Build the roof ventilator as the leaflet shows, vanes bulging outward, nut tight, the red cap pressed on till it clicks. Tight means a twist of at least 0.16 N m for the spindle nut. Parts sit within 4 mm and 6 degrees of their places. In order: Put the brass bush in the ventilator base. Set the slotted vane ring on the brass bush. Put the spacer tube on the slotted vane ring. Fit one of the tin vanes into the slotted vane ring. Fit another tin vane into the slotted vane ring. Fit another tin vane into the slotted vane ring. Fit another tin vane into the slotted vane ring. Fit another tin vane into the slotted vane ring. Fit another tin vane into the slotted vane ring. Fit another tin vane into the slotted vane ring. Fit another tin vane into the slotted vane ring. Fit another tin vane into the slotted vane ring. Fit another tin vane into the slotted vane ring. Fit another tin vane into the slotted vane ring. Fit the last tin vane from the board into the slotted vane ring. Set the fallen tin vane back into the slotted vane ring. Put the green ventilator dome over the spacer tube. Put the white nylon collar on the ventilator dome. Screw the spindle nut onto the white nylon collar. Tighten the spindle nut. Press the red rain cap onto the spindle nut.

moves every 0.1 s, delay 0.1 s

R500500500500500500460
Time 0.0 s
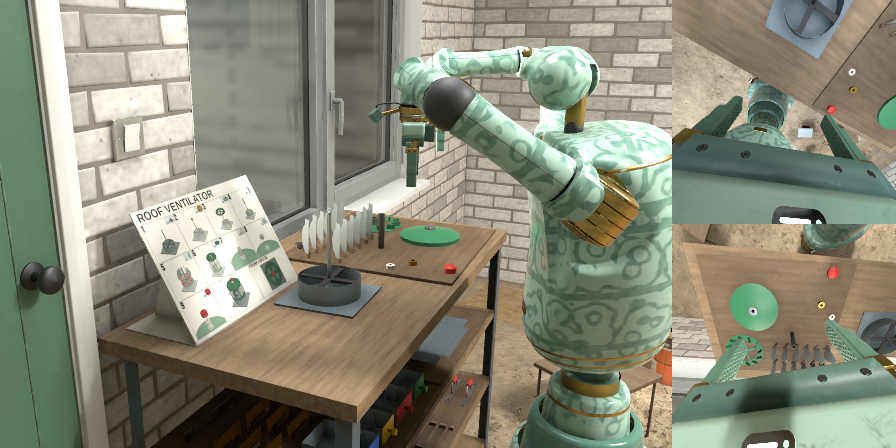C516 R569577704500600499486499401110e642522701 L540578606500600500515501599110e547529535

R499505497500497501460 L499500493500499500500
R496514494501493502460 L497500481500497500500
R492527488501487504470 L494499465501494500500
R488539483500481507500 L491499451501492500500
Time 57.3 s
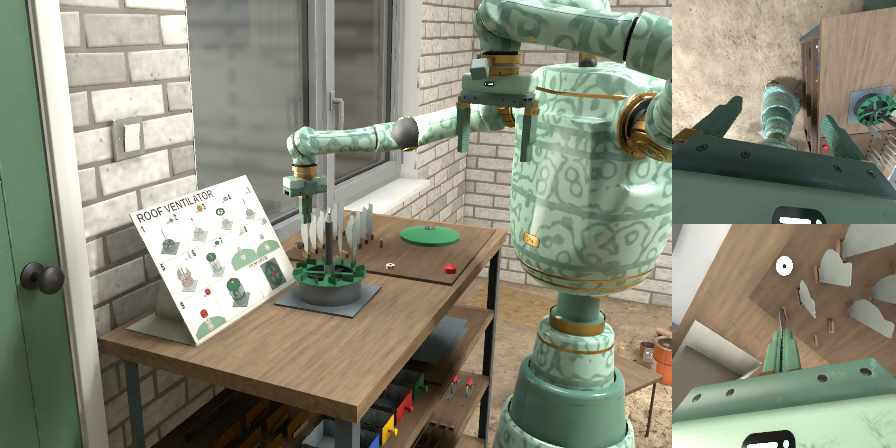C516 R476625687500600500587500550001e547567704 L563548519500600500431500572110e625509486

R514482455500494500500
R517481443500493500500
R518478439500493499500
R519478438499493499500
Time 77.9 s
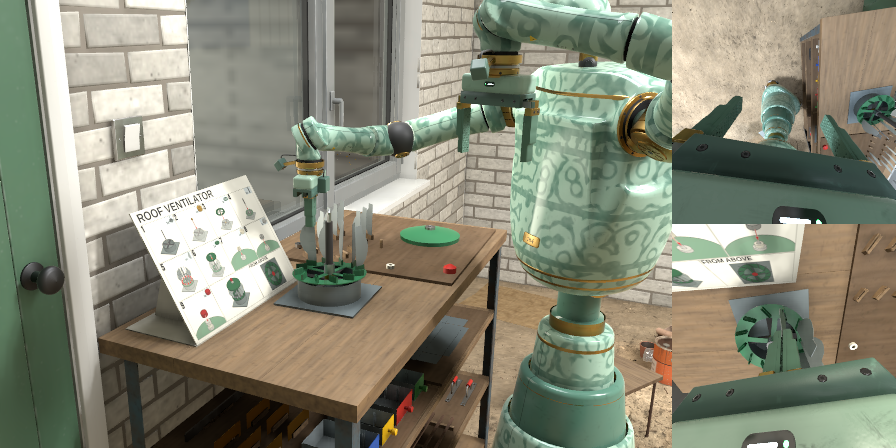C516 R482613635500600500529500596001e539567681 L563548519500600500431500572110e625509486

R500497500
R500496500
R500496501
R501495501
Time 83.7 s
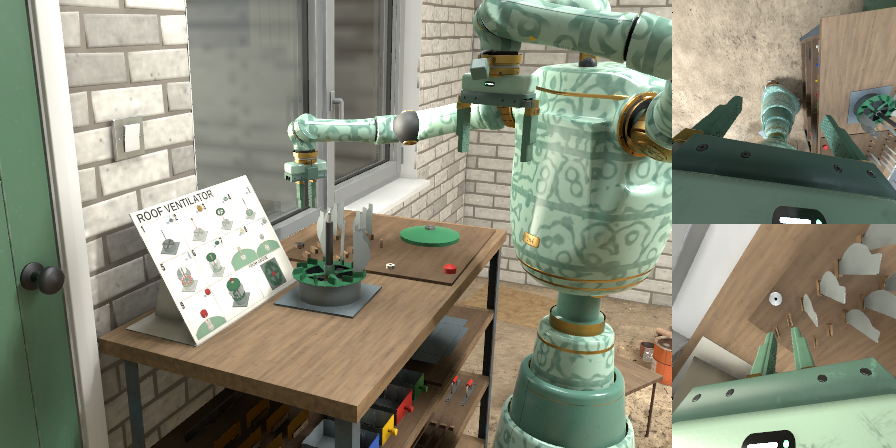C516 R476619703501600500586499551022e548563708 L563548519500600500431500572110e625509486

R516502510
R521504513
R521506513
R516512509
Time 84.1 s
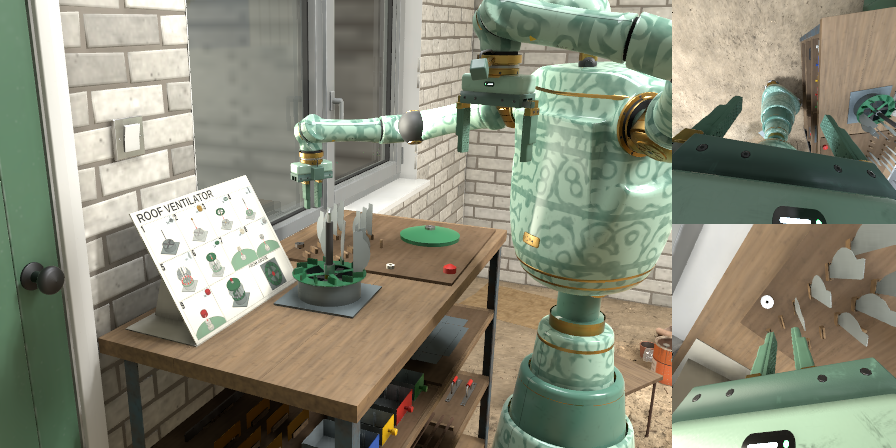C516 R483621707500600500586500550022e555564717 L563548519500600500431500572110e625509486

R509518505
R504519502
R502516501
R501511499
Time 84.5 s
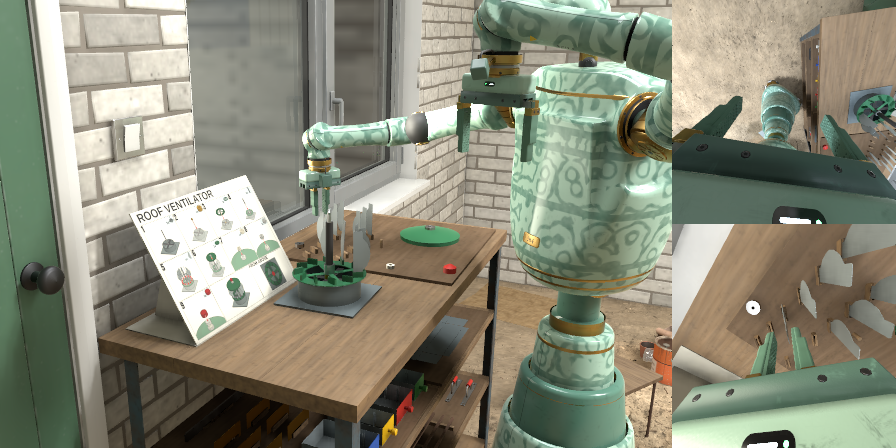C516 R486627709501600500586499550022e557566719 L563548519500600500431500572110e625509486

R501507499500500500478
R500503500
hold
hold
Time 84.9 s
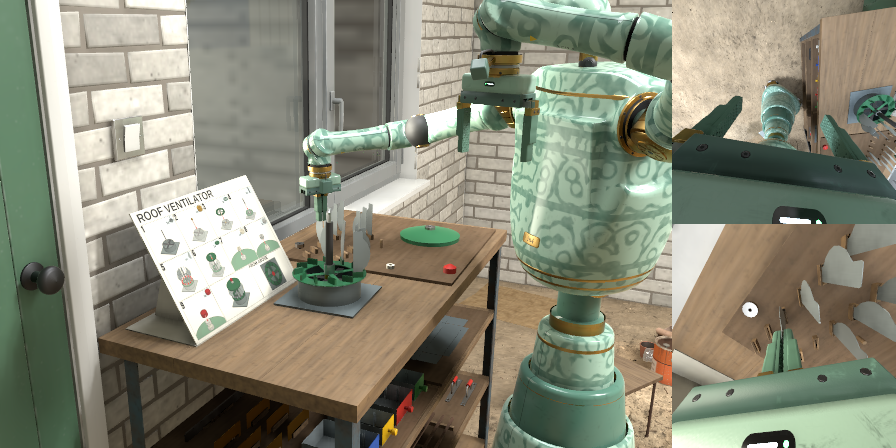C516 R486631709501600500586499550001e557567718 L563548519500600500431500572110e625509486

R500499500
R500492500
R500484500
R500477497500499501500
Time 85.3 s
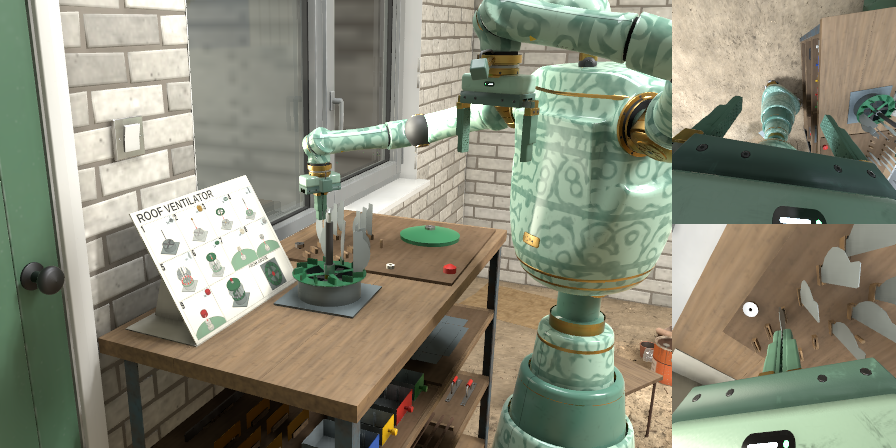C516 R486628709501600500586499550001e557566719 L563548519500600500431500572110e625509486

R499475491501497501500
R496479475502493502500
R493485457503488502500
R492486443504484503500
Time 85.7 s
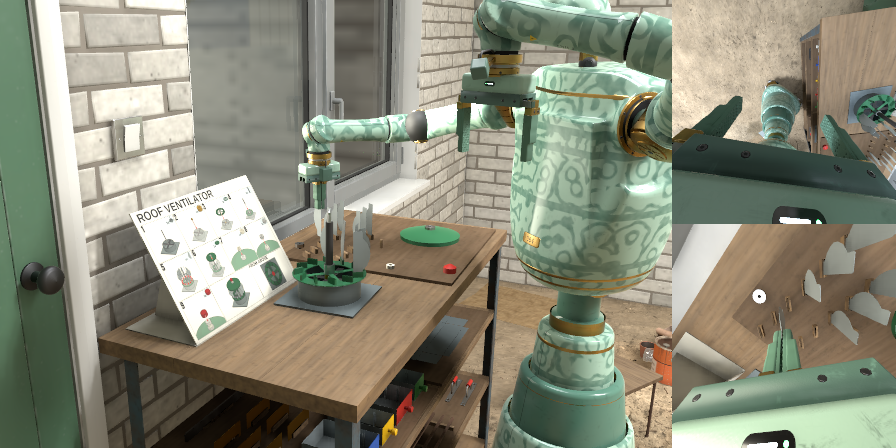C516 R485619700498600502581500559001e555564717 L563548519500600500431500572110e625509486

R491485438505483504500
R491485437504483504500
R491486437504483504500
R491486437503482504500
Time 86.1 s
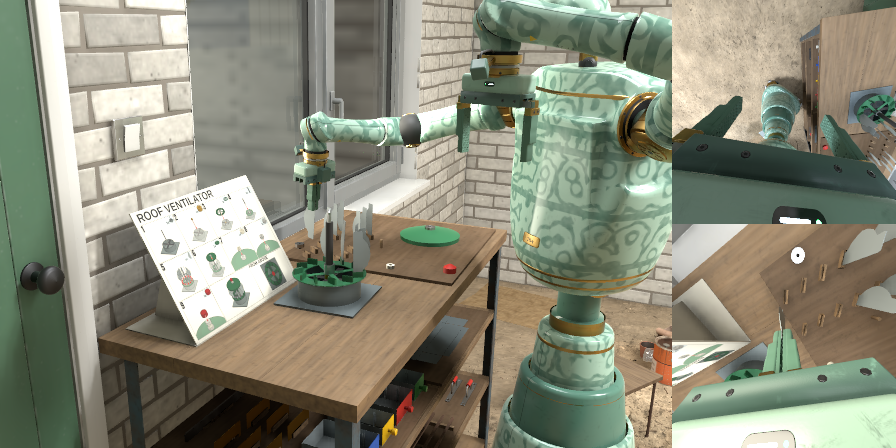C516 R481613673491599508564500577001e548566706 L563548519500600500431500572110e625509486

R491485436502482505500
R492486437502483504500
R495487440501484502500
R505488447497485494500
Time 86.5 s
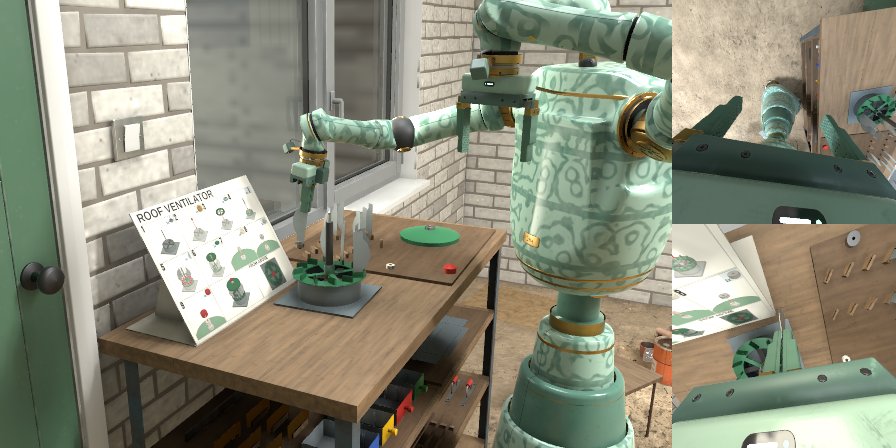C516 R477607647485599508543500590001e540565690 L563548519500600500431500572110e625509486

R515491460494487487500
R515501476494491487500
R509511489497496492500
R504511497499499496500
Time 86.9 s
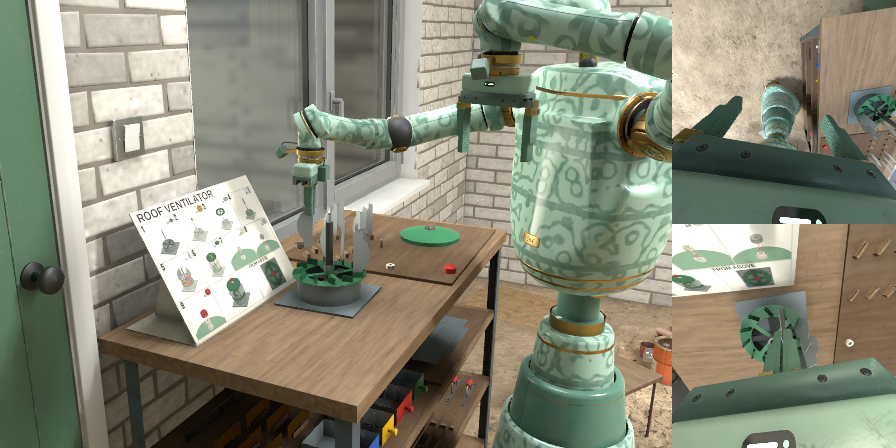C516 R482607635499600500530500595001e538564681 L563548519500600500431500572110e625509486

R502505499
hold
hold
hold
hold
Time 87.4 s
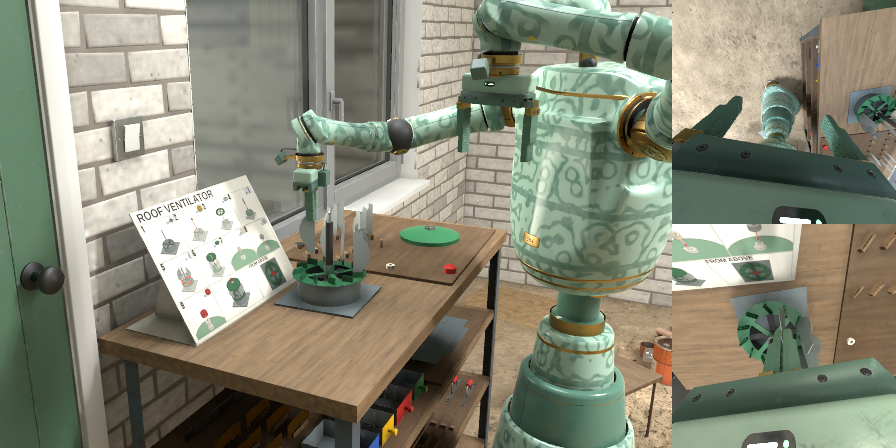C516 R483609635501600500530500595001e538565681 L563548519500600500431500572110e625509486

hold
R500499501
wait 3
R501500501500501500500
R501502502500502500500
R501504502500503500500
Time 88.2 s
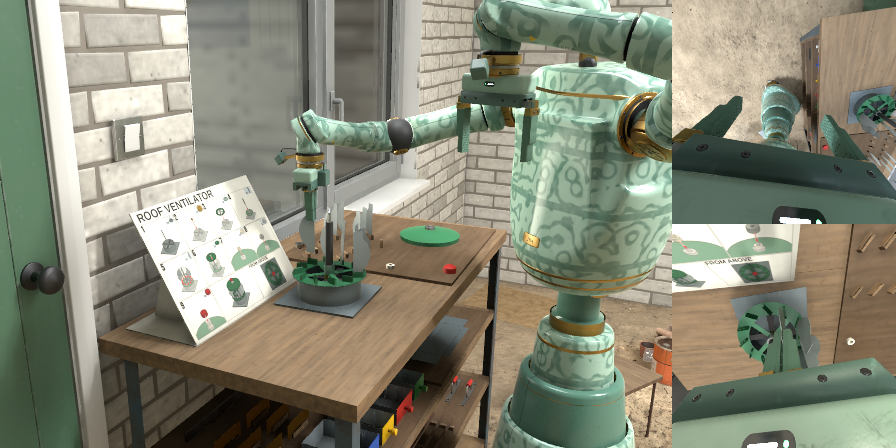C516 R483609635501600500531500595001e538565681 L563548519500600500431500572110e625509486

R500505501
R500505501
R501505500
R501505500
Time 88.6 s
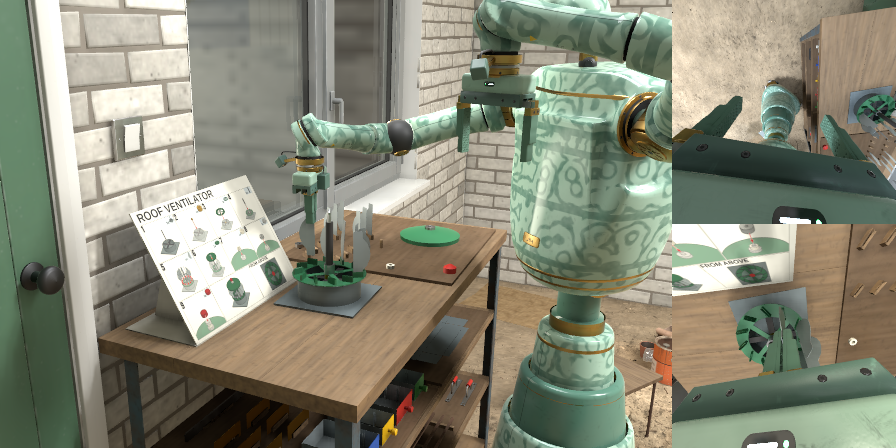C516 R483611636501600500533500594001e538566681 L563548519500600500431500572110e625509486

R500505500
R500505500
R500505499499498500500
R500505499499497500500
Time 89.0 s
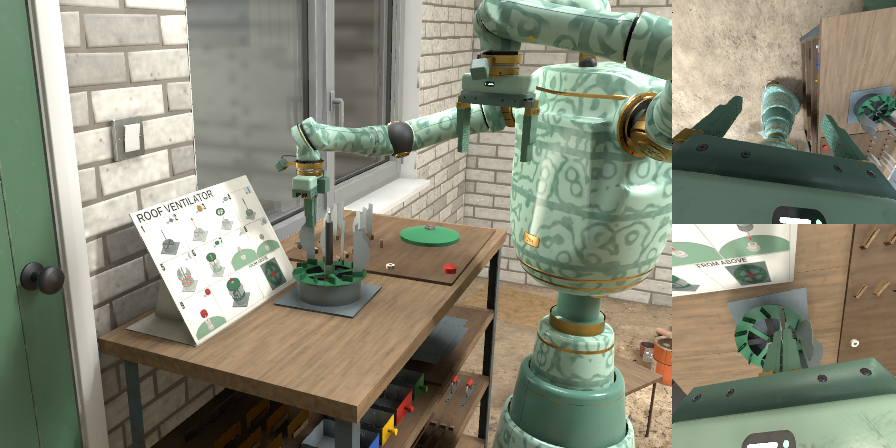C516 R482614636501600500532500595001e539567681 L563548519500600500431500572110e625509486

R500505499500497500500
R500505499
R500499501500501500500
R500499501
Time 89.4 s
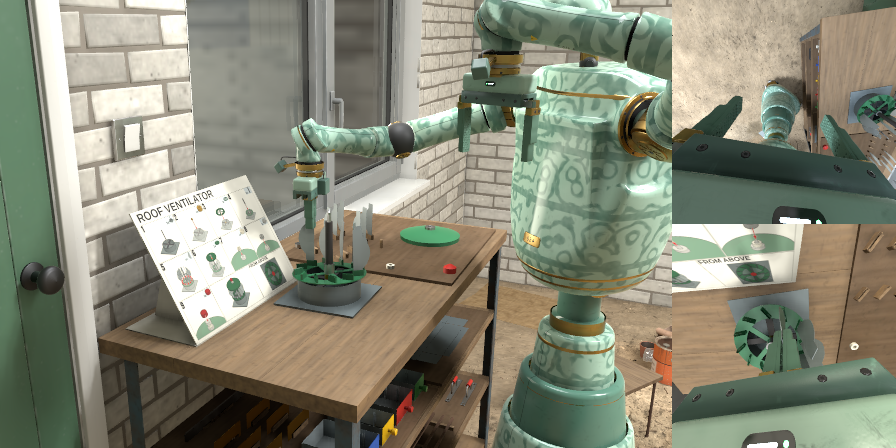C516 R482614635500600500530500596001e539568680 L563548519500600500431500572110e625509486

hold
R501500500
hold
hold
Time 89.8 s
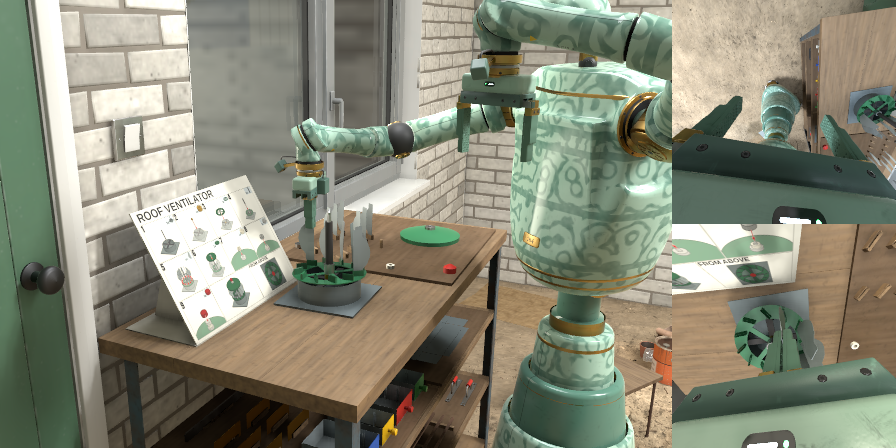C516 R482614636500600500531500595001e539567681 L563548519500600500431500572110e625509486

R500499500
R501498500
R501497500
hold
hold
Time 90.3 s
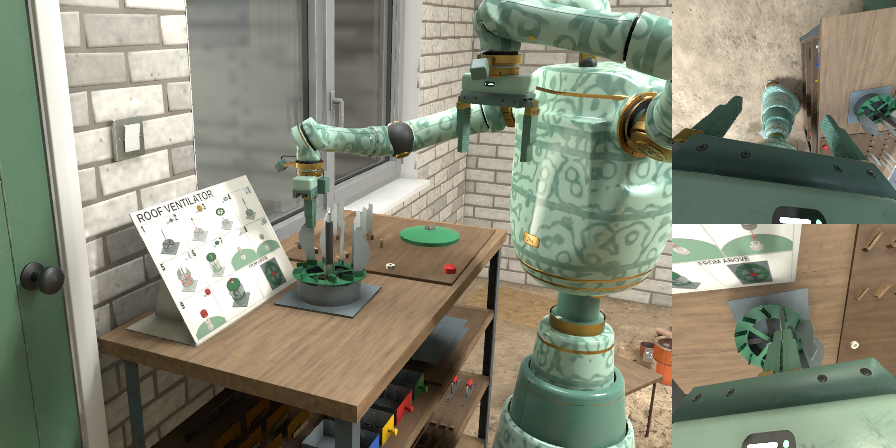C516 R482613636500600500531500595001e539567681 L563548519500600500431500572110e625509486

hold
R505499504500510500500
R511499507500519500500
R516500508500525500500
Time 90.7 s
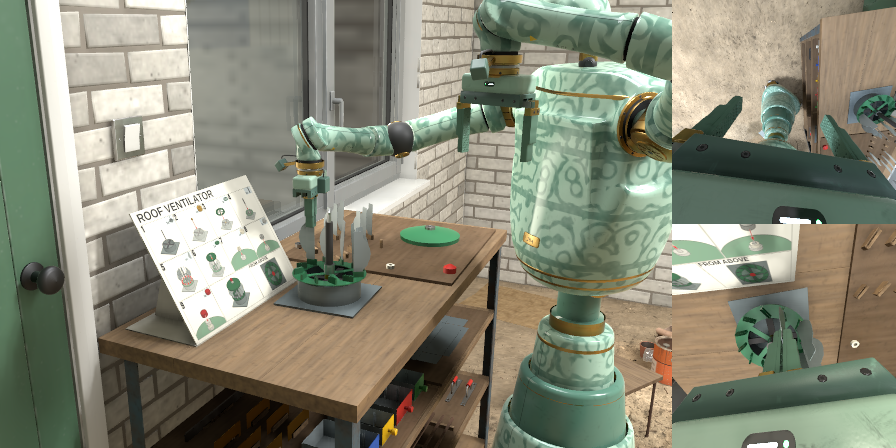C516 R483613637500600500539500592001e539567684 L563548519500600500431500572110e625509486

R517500507500527500500
R515500506500524499500
R512499504500519499500
R509499502500513500500
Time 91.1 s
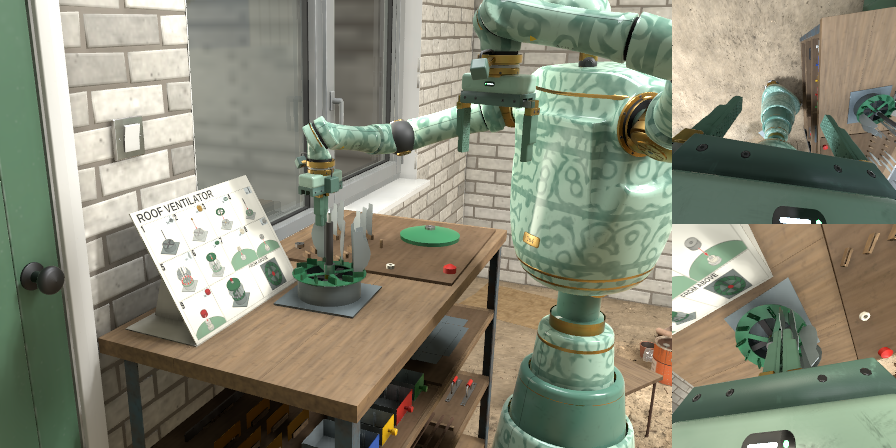C516 R489613639500600499566500575001e541567690 L563548519500600500431500572110e625509486

R506500501500508500521
R503500500
hold
hold
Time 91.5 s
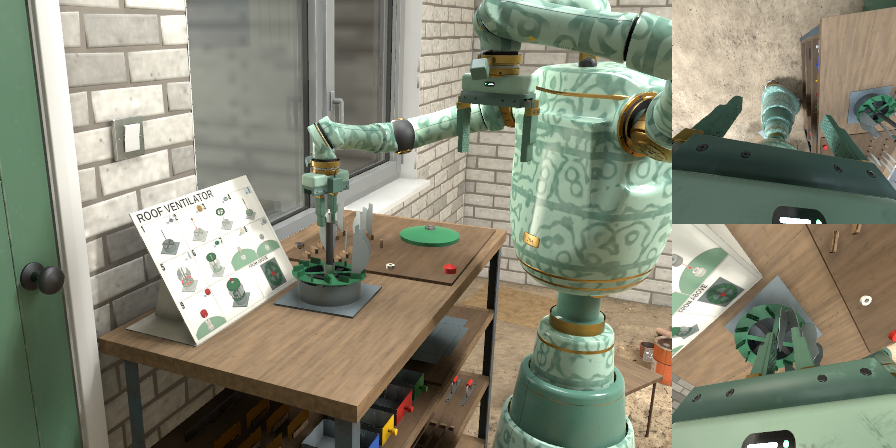C516 R492613639500600499576500565022e541567692 L563548519500600500431500572110e625509486

R501498501
R501489501500501500500
R501479501
R501475503
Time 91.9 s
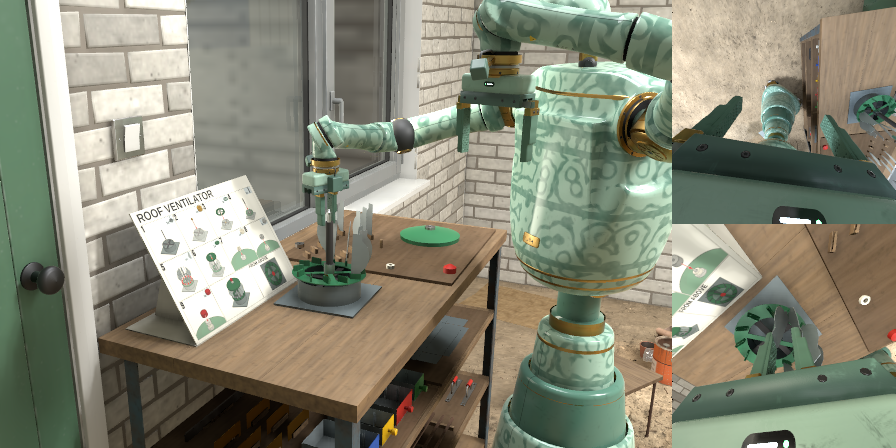C516 R492610640500600499576500565022e541564693 L563548519500600500431500572110e625509486

R502477508
R505489523500501500500
R507502539500503500500
R509510552500504499500
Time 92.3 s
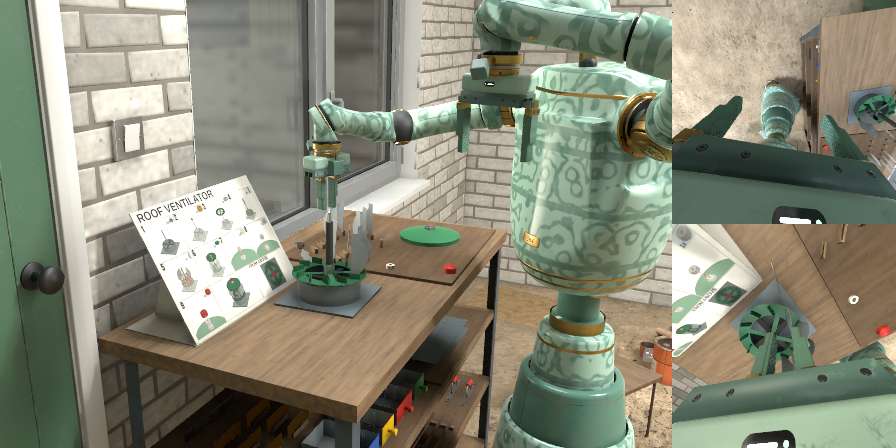C516 R493603644500600499577500564022e541561697 L563548519500600500431500572110e625509486

R509512558500504499500
R509514561501504500500
R509515561501505500500
R509515561500505500500
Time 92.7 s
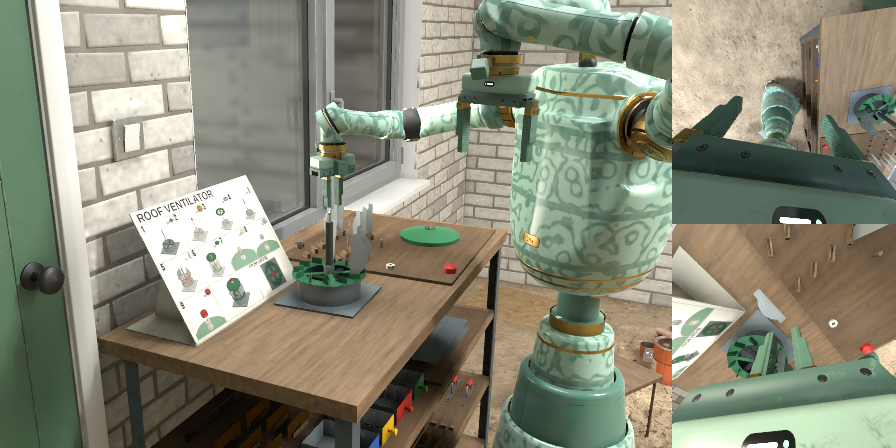C516 R497609670500600500581500559022e554561717 L563548519500600500431500572110e625509486

R509515560500505500500
R508514559500505500500
R507513555500505500500
R507511540
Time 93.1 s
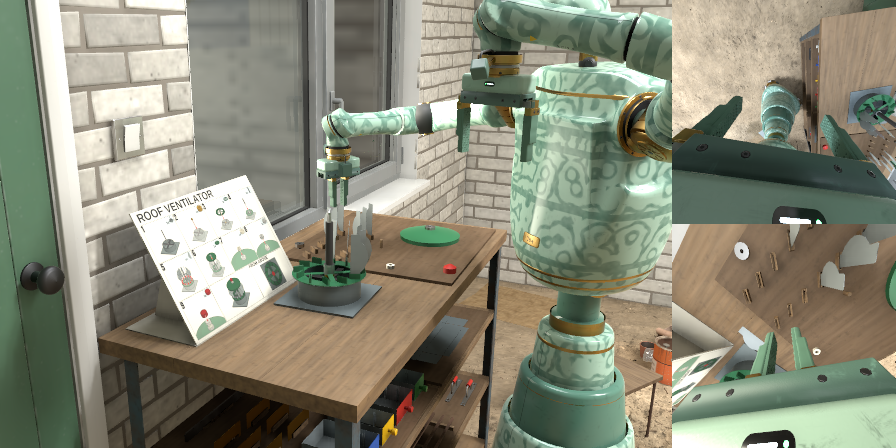C516 R500616695500600499585500553022e566558729 L563548519500600500431500572110e626509486

R508510525501502500500
R506506512
hold
hold
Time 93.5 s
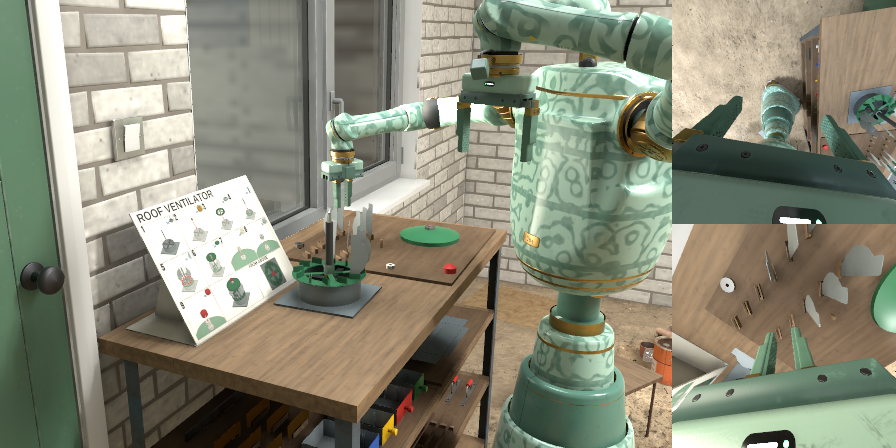C516 R502619704500600500586500551022e569556732 L563548519500600500431500572110e625509486

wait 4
R500500499
hold
hold
hold
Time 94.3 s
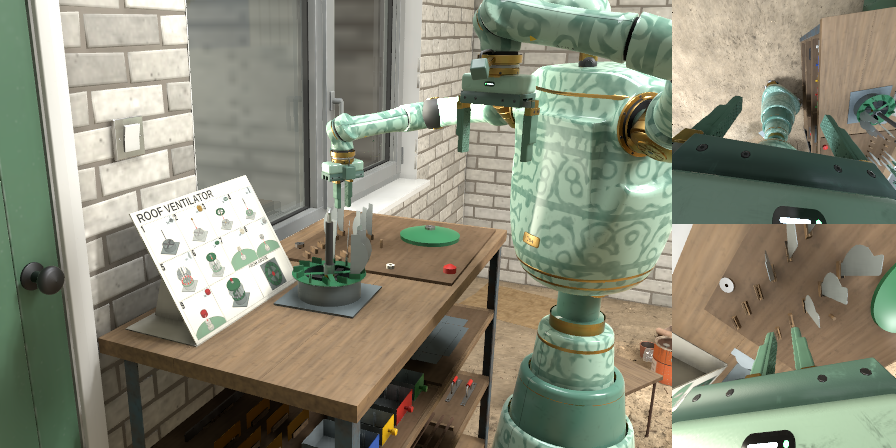C516 R502619704500600500586500551022e569556732 L563548519500600500431500572110e625509486

R509500505
R517501509
R522503513
R522506513
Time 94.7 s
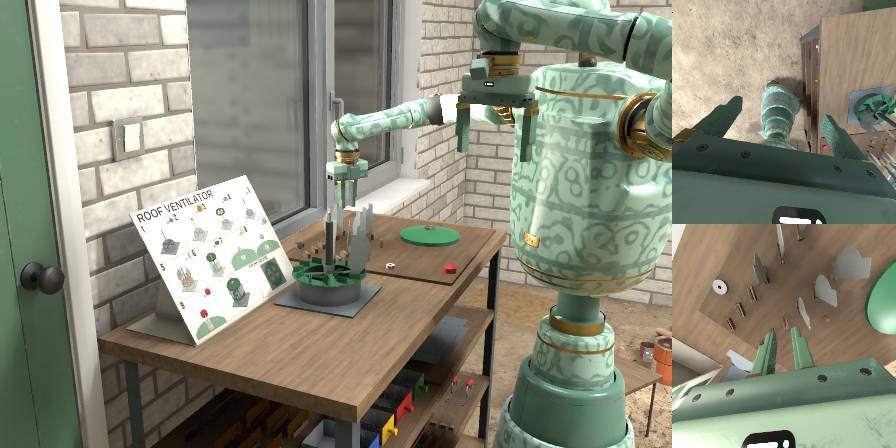C516 R506620706500600500586500551022e572554734 L563548519500600500431500572110e625509486

R517512510
R511518506
R505519502
R501516501
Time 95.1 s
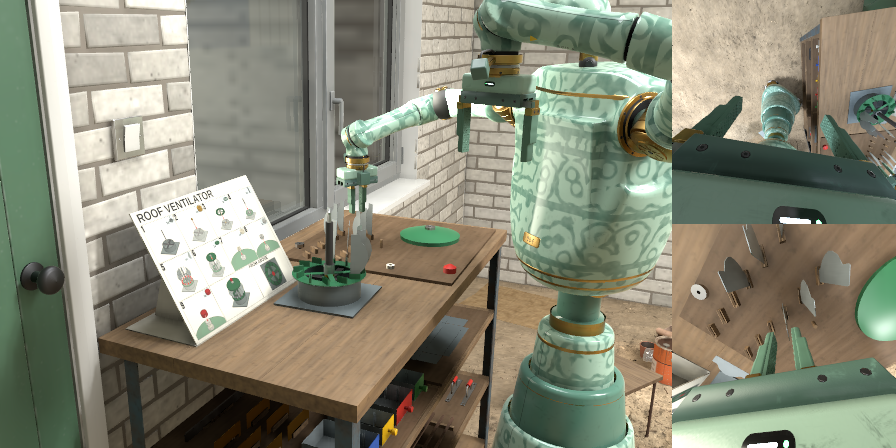C516 R513626710500600500586500551022e577550737 L563548519500600500431500572110e625509486

R500512500
R501508500500500500478
R501503500
hold
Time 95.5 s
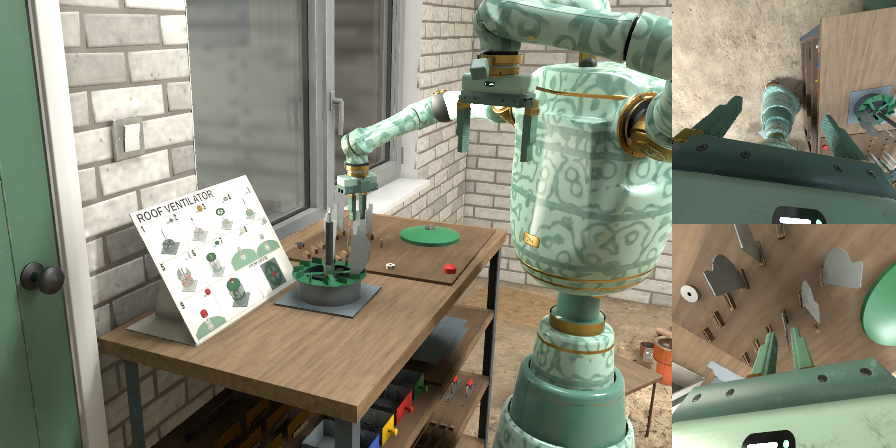C516 R513630710500600500586500551001e576552737 L563548519500600500431500572110e625509486

hold
R500498500
R500492500
R499484499
R499478498
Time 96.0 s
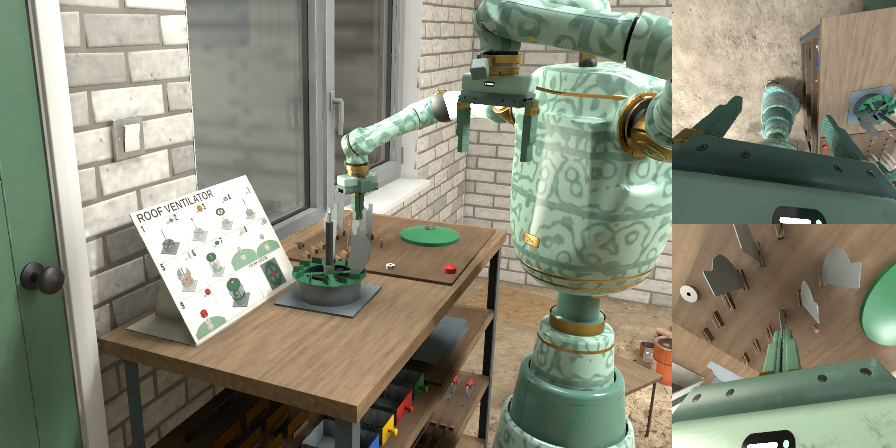C516 R513628710501600500586499551001e576551737 L563548519500600500431500572110e625509486

R496476493501498501500
R489479479503494502500
R481484465504491503500
R476487453505488504500
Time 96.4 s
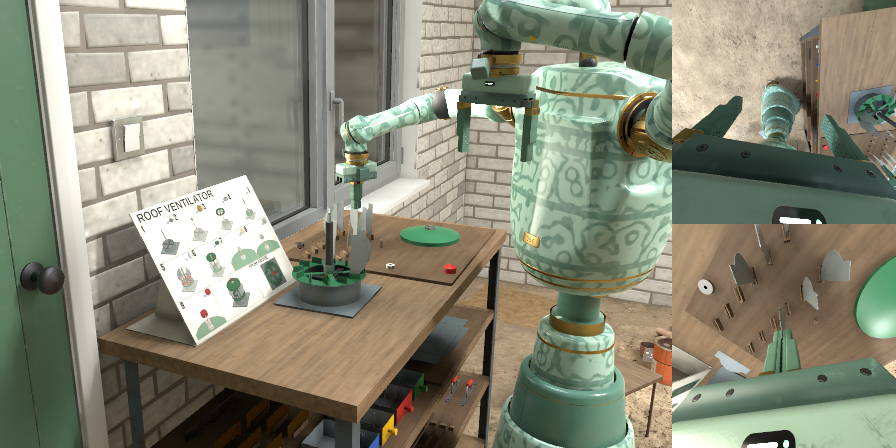C516 R510620704498600503583500555001e573553735 L563548519500600500431500572110e625509486

R472487447506486505500
R471486446507485506500
R471486446507485506500
R471486446505485506500
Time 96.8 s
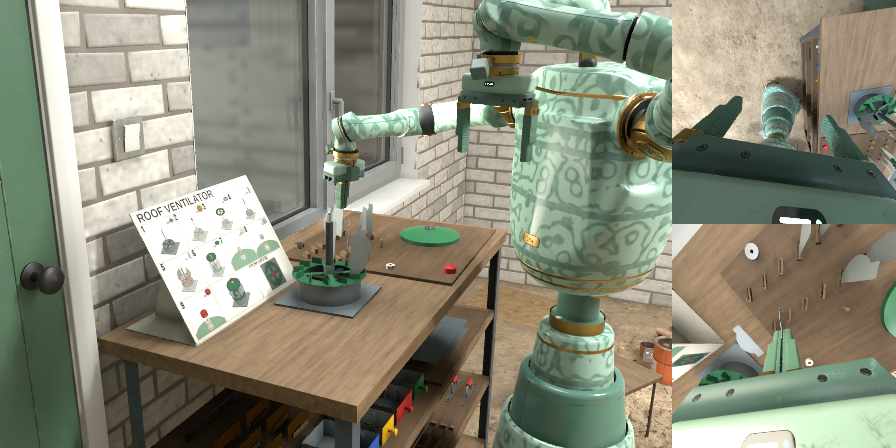C516 R498614683490599511571500571001e558563721 L563548519500600500431500572110e625509486

R471486445504484506500
R470486446504484506500
R469486446504484506500
R473488446502484504500
